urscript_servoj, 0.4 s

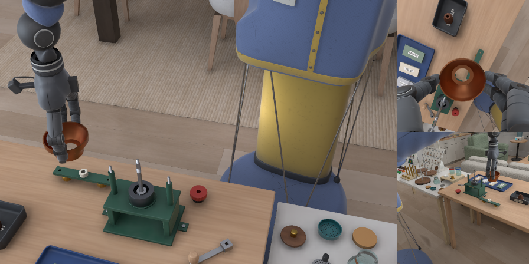R joints 127 47 -126 105 -77 21 -66, 748 -366 219, 0 0 -100, -88 -48 0, 92, tips 0 -60 177, 15 54 178, -15 54 178. Torso joints 583. Camera 1332 227 925, -68 -31 -67, -41 91 0
servoj([2.2148, 0.8187, -2.1991, 1.8316, -1.3375, 0.3627, -1.1532])
rq_move(101)
set_thumb([0.000, -0.060, 0.177])
set_index([0.015, 0.054, 0.178])
set_middle([-0.015, 0.054, 0.178])
set_torso([0.583])

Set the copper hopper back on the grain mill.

servoj([2.2677, 0.6942, -2.1810, 1.8543, -1.3040, 0.4588, -0.8450])
rq_move(126)
set_thumb([0.000, -0.046, 0.177])
set_index([0.015, 0.044, 0.178])
set_middle([-0.015, 0.044, 0.178])
